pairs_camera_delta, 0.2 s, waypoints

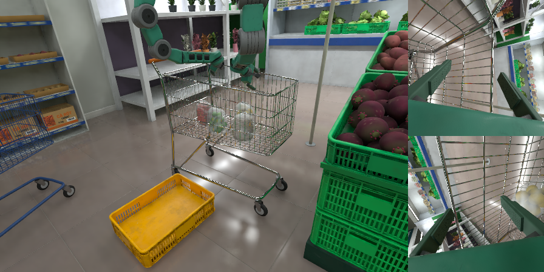R 334 -366 1473, 58 15 80, -20 98 -3, 104. L 102 -499 1654, 12 -4 99, 55 -83 -10, 104. Base. Camera 1220, -7 -89 -45

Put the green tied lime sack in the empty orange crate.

R: position x=-3 y=-2 z=+13 rotation rx=-0.2 ry=-4.9 rz=-8.5 | L: position x=+7 y=-1 z=+5 rotation rx=+4.9 ry=+5.9 rz=+7.6 | base forward=+0 left=+0 turn_left=+0.0
